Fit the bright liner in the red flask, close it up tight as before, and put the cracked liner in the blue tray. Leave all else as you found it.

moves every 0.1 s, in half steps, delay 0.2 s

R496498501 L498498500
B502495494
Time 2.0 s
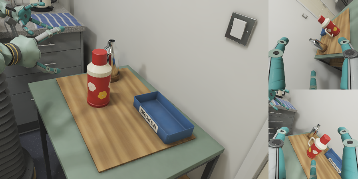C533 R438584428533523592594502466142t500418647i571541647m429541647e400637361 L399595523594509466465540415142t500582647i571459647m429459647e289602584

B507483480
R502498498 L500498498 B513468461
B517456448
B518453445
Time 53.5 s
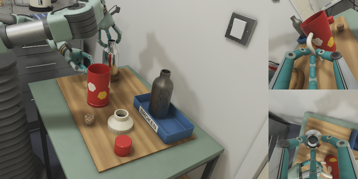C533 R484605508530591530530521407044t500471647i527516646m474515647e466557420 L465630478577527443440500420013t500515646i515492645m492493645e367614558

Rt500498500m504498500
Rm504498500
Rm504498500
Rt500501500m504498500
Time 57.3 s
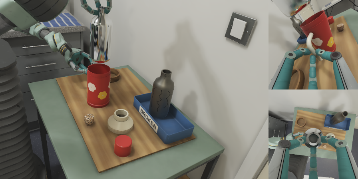C533 R475558454531592524518520404031t500472646i525515646m489507645e452532377 L465630477577528443440500420013t500515646i515492645m492493645e367613558

hold
hold
hold
hold
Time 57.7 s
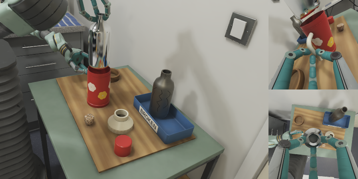C533 R475561453531592524518519403031t500472646i525515646m489507645e453534374 L465630478577528443440500420013t500515646i515492645m492493645e367613558

hold
Ri488491495m508495496
R494496502
hold
hold
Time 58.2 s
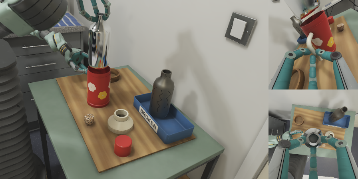C533 R475561453531592524517519403031t500472646i525515646m489507645e453534374 L465630478577528443440500420013t500515646i515492645m492493645e367613558

hold
hold
R498506502
R498520504
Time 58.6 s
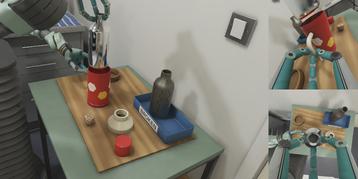C533 R474561453531592524518519403031t500472646i525515646m489507645e453534375 L465630478577528443440500420013t500515646i515492645m492493645e367613558

R498534504
R496546502
R496562500
R496580498
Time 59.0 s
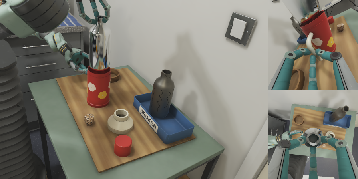C533 R475566454531592524517519403031t500472646i525515646m489507645e454537374 L465630478577528443440500420013t500515646i515492645m492493645e367613558

R496600498
R496612498
R494616498
R494608498i489490495
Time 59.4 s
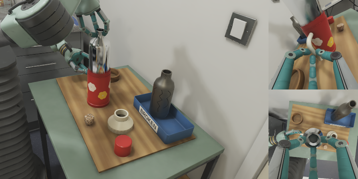C533 R475583453531592524517519403031t500472646i525515646m489507645e458546371 L465630478577528443440500420013t500515646i515492645m492493645e367613558

R494584498
R496558498
R496536500
R496524500t500508497i491492496m506497497
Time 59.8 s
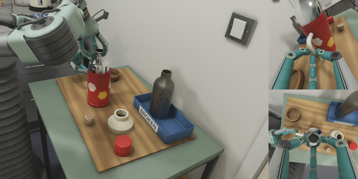C533 R474600453531592524517519403031t500472646i525515646m489507645e460555370 L465630477577528443440500420013t500515646i515492645m492493645e367613558

R496516500t500503499i497497499m502499499
Rt500499500i501500500m499500500
R498500500t500498500i502501500m498501500
Rt500497500i503502500m497502500
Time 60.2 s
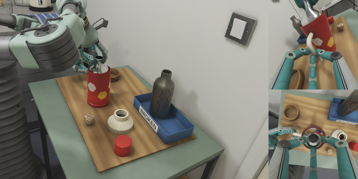C533 R474604453531592524518519403032t500471646i526515646m489507646e461557369 L465630478577528443440500420013t500515646i515492645m492493645e367613558

Rt500496500i503502500m496503500
Rt500489500i508505500m483510501
Rt500489500i506503500m482510501
Rt500495500i503501500m484509501
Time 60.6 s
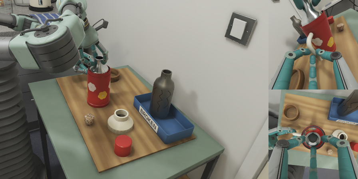C533 R474604453531592524518519403049t500463646i532518646m480512646e461557369 L465630478577528443440500420013t500515646i515492645m492493645e367614558

Ri501500500m491505500 Lt500489495i499504499m501506498
R496484500t500494500i507504500m488507500 Lt500496498i500502499m500503499
R496468500t500485500i514509500m483509500 Lt500501500i501500500m499500500
R496440500t500477500i521512500m478512500 Lt500502500i502500500m498499500
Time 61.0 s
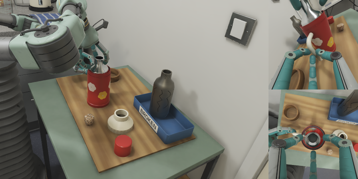C533 R474603453531592524518519403068t500457646i536521646m464521647e461557369 L465630477577528443440500420013t500516646i514491645m492493645e367613558

R498422498498498502500t500480500i518511500m481510500 Lt500503500i503499500m497498500
R512428486494492504500i512507500 L500498498t500503500i504499500m496498500
R528456468490486506500 L502498496t500500501i501500502m499502502
R549498444484478506500 Lt500500501
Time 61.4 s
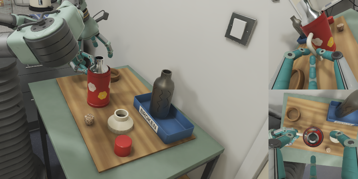C533 R475593452530593523519518404112t500435647i555532647m445532647e459552370 L465630477577527443440500420019t500519646i516490645m489491645e367613558

R565530423482474508500 Lt500499500
R577552413478470510500m500501500 L498498498t500500499i496502500m498500500
R579562409478468512500 Li496502500
R577570413478466512500 Li496503500
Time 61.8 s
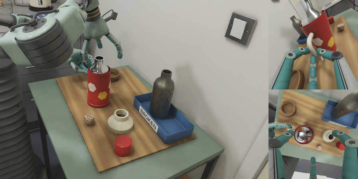C533 R485596440522596518532510406116t500434647i557533647m443532647e457554363 L466630477577527443440500420018t500519647i516491647m489493647e368614558

R573578417480464512500 Li496503500
R563594429482464512500 Li495503500
R553606439482464512500 Lt500496499i496502498m504502499
R536612458484466512500 Lt500487494i486508490m515509491
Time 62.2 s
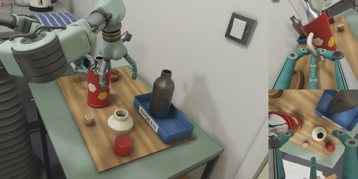C533 R500612424509599508553502415116t500434647i557533647m443533647e457560360 L466630477577527443440500420017t500520647i512493647m487492646e368614558

R524610474486470512500 Lt500479489i477514482m524514483
R510588488490478510500 Lt500477487i476516481m524514482
R502560496492486506500 Lt500477487i482515485m519514485
R498528500496492502500 Li483515486m521514483
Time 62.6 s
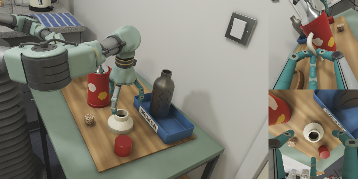C533 R504631419501600501566500425116t500434647i557533647m443533647e460566362 L466631477577528443440500420006t500517645i505494643m494495643e368614558

R496510500
Li483516486
hold
hold
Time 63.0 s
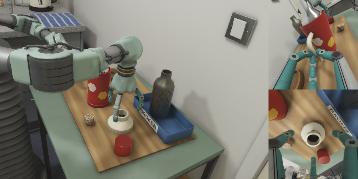C533 R504634419500600500568500427116t500434647i557533647m443533647e460568363 L466631477577528443440500420006t500517645i506494643m494494643e368614558

Li484517485
hold
L498496498
Li485518486
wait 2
R496512500
R496530498t500505500i497498500m503498500 Lt499477487i486519486m520514483
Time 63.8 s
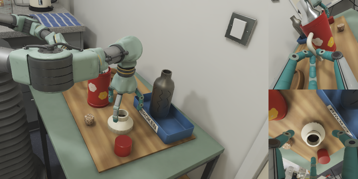C533 R504634419500600500568500427116t500434647i557533647m443533647e460568363 L466630477577527443440500420006t500517645i506494644m494495643e368614558

R496562496i496497500
R496580496t500505500m503498500
R496580496i496498500m504498500
R496560498t500502500i495498500m504498500e506522510 Lt499478487i487520486
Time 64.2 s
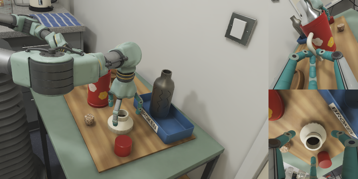C533 R504645418500600500568500427108t500439647i553530647m446531647e461571363 L466630477577527443440500420006t500517645i506494644m494495643e368614558

R496530500i495498500m504498500 L496496498
R496510500t500502500i496497500m504498500
Rt500503500i500499500m504497500
Rt500504500i501500500m504497500 Lt499477487i488520487
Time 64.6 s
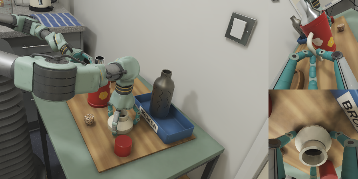C533 R504651418500600500568500427101t500440647i549529646m450529647e461574364 L466630477577527443440500420006t500517645i506495644m495495643e368614558

Rt500499500m504497500 Lt499477487
Rm504498500 Lt499477486
Rt500505500i493496500m506496500 Lt499477487i489521488m520513484
Rt500515500i481489499m517490498 Lt499477487
Rt500524498i470483495m527484494 Lt499477486m520514483
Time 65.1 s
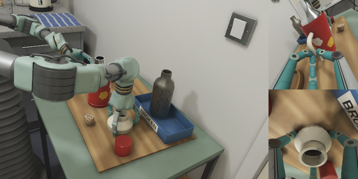C533 R504651418500600500568500427098t500440646i550529646m454527647e461574364 L466630477577527443440500420006t500517645i506495644m495495643e368614558

R498494502t500525497i469482494m530483493 Lt499477486i489521487
R498482502 Lt498477486
R498464502500498500500 Lt498477486m519513483
R496432502500490500500 Lt498477486i490521488
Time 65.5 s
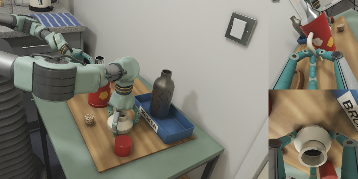C533 R504651418500600500568500427093t500444646i547528647m455526647e461574364 L466630477577527443440500420006t500517645i507495644m495495643e368614558

R494404504500482500500 Lt498477486
R490378508500474500500 Lt498477486
R486366514500472500500 Lt498477486
R480360524500470500500 Lt498477486i491521488
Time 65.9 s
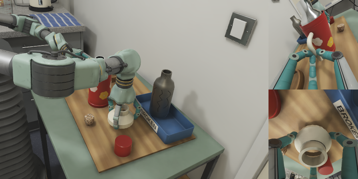C533 R504639419500600500573500431093t500444646i547528647m455526647e460568363 L466630477577527443440500420006t500517645i507495644m495495643e368614558

R474364534500470500500 Lt498476486
R464370546500470502500 Lt498476486i491521489
R455380558498470502500 Lt498476486
R445394575498470500500 Lt498476486i492521489
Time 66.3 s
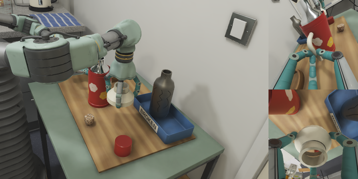C533 R500613424500600501585500448093t500444646i547528647m455526647e459557366 L466630477577527443440500420006t500517646i507495644m495495643e368614558

R437408587500470500500 Lt498476486i492522489m519512484
R431420595500470500500 Lt498476486
R429428597500470500500 Lt498476485i492521489m519513483
R431450593500472500500 Lt498476485
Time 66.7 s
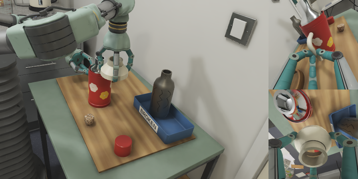C533 R490597438500600500593500464093t500444646i547528647m455526647e460547375 L466630477577527443440500420006t500517646i507495644m495495643e368614557

R441478581500476500500 Lt498476485
R457528556500482502500 Lt498476485
R474566532500486500500 Lt498476486i492522489m519512484
R488588512 L498498498t498476486
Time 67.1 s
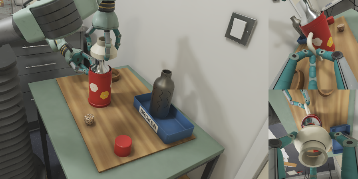C533 R480591452500600500597500478093t500444646i547528647m455526647e460542386 L466630477577527443440500420006t500517645i507495644m496495643e368614557

R496584502502496500500 Lt498476485i492521489m519514483
R498564498 Lt498476485
R496544498 Lt498476486
R496526500 Lt498476485i492522489m519512484
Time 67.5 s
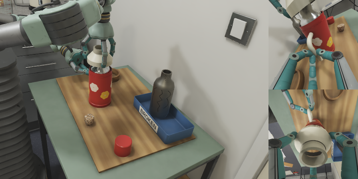C533 R479607454500600500598500483093t500444646i547528647m455526647e464550385 L466630477577527443441500420006t500517645i507495644m496495643e368614557

R496520500 Lt498476485
R496512500 Lt498476485i493521490m519513484
Lt498476485
Lt498476485
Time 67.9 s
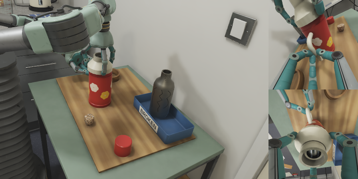C533 R479610455500600501598500483093t500444646i547528647m456527646e464553385 L466631477577527443441500420006t500517646i507495644m496495643e368614557

Lt498476485
Lt498476485
R496506496 Lt498475485
R496500496 Lt498475485
R496492498 Lt498476485
R498492498 Lt498476485
R500494500 Lt498476485
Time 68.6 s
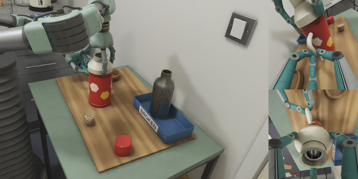C533 R479610454501600501598500483093t500444646i547528647m456527647e464552385 L466631477577527443440500420006t500517646i507495644m496495643e368614557

R500500500 Lt498476485
R498504502 Lt498476485
R496508502 Lt498475485
R496508500 Lt498475485
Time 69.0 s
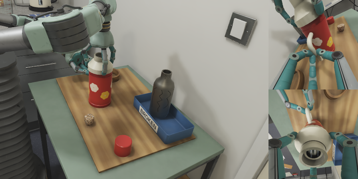C533 R479610454500600500598500483093t500444646i547528647m456527647e464552385 L466630477577527443440500420006t500517645i507495644m496495643e368614557

R496508498 Lt498475485
Lt498476485
Lt498476485
Lt498475485
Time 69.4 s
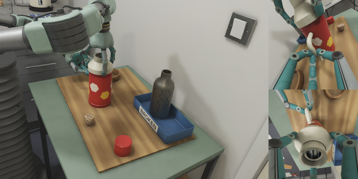C533 R479611455501600501598499483093t500444646i547528646m456527646e464553385 L466631477577527443441500420006t500517646i507495644m496495643e368614557

Lt498475485
Lt498475485
R498498500 Lt498476485
R498492500 Lt498476485
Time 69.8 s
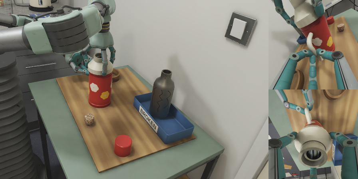C533 R479611455501600501598499483093t500444646i547528646m456527646e464553385 L466631477577527443441500420006t500517646i507495644m496495643e368614557

R498492500 Lt498475485
R498494500 Lt498475485
R498498500 Lt498475485
R498502502 Lt498476485
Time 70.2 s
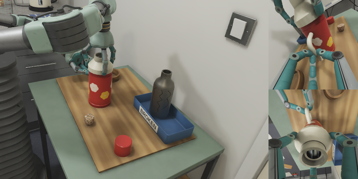C533 R479610455500600500598500483093t500444646i547528647m455526647e464552385 L466630477577527443440500420005t500517646i507495644m496495643e368614557

R496506502 Lt498475485
R496508502m530484493 Lt498475485
R496504500 Lt498475485
Lt498475485
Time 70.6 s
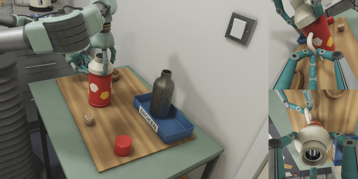C533 R479611455500600500598500482093t500444646i547529647m455526647e464553386 L466630477577527443440500420005t500517646i507495644m496495643e368614557

Lt498476485
Lt498475485
Lt498475485
R498498500500502500500t500527496i466478491m535481490 Lt498475485
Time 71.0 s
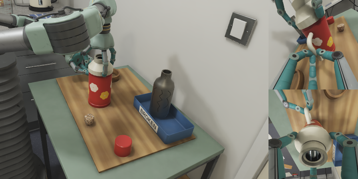C533 R479612455500600500598500482092t500444646i547528647m456527647e464553385 L466631477577527443440500420005t500517646i507495644m496495643e368614557

R498498500500520500500t500533494i459474486m542477485 Lt498475485
R496498500500542500500t500534493i458473485m543476484 Lt498476485
R496498500500574500500i457474485 Lt498476485
R494498500500600500500 Lt498476485
R494498500500620502500 Lt498476485
R494498500500632502500e504510506 Lt498476485
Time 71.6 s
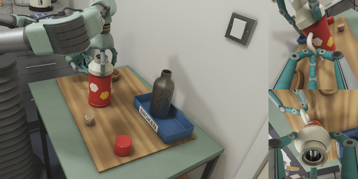C533 R479612454500600500585500448092t500445646i547528646m456527646e465554385 L466630477577527443440500420005t500517645i507495644m496495643e368614557

R496498500500636500500 Lt498476485
R494498500500638500500 Lt498476485
R494498500500638500500 Lt498476485
R496498502500640500500 Lt498476485
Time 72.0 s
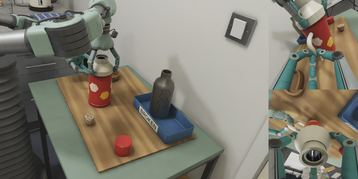C533 R479612454500600500522500403092t500445646i547528646m456527646e465556385 L466630477577527443440500420005t500517645i507495644m496495643e368614557

R496498502500640500500 Lt498476485
R496500502500638500500 Lt498476485
R496498502500638500500 Lt498476485
R496498502500638500500i456475485m541474484 Lt498475485
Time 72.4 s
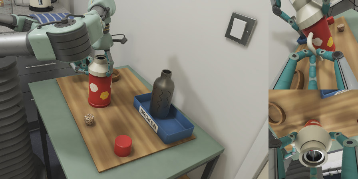C533 R478612455500600500451500413092t500445646i547528646m456527646e466559386 L466630477577527443440500420005t500517645i507495644m496495643e368614557

R498498502500640500500 Lt498475485
R498500502498638500500 Lt498476485
R498498502498638500500 Lt498476485
R498498502498638500500 Lt498476485
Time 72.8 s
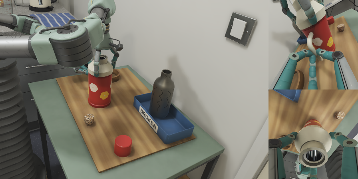C533 R478612455500600500403500477092t500445646i547529647m456527646e467563386 L466630477577527443440500420005t500517645i507495644m496495643e368614557

R498498502500638500500 Lt498475486
R498500502500636500500t500526497i466479492m533480491 Lt498476486
R498500502498624500500t500509500i488493499m512493499 Lt498476486
R498498502498604500500t500499500i500501500m499500500 Lt498476485
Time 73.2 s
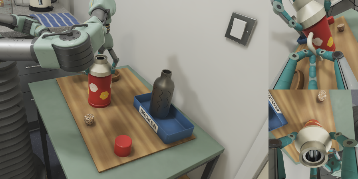C533 R479612456500600501424499565092t500445646i547529647m456527646e468567387 L466631477577527443440500420005t500517645i507495644m496495643e368614557

R498498502498566500500t500498500i502501500m498501500 Lt498475485
R496498500498528500500t500497500i502502500m497501500 Lt498475485
R496498500498490500500t500497500i503502500m497502500 Lt498476486
R496498500500462500500t500495500i505503500m493504500 Lt498476485
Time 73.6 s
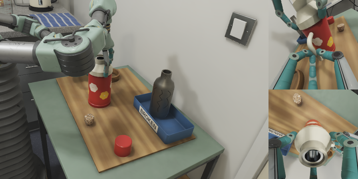C533 R479612456500600500461500592097t500442646i549529646m454528646e468569388 L466631477577527443440500420005t500517645i507495644m496495643e368614557

R496496500500426498500t500497500i504501500m494503500 Lt498475485
R498496500502396498500 Lt498475485
R496496500500376500500 Lt498475485
R498498500500372500500 Lt498476485
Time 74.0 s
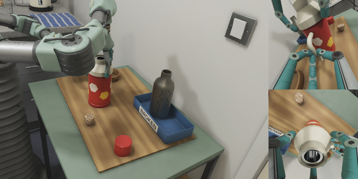C533 R479612456500600500431500573108t500437646i554531647m447531647e468567388 L466630477577527443440500420005t500517645i507495644m496495643e368614557

R498496500500372500500 Lt498476485
R498496500500370500500 Lt498476486
R496496498500370500500 Lt498475486
R496498498500370500500 Lt498475485
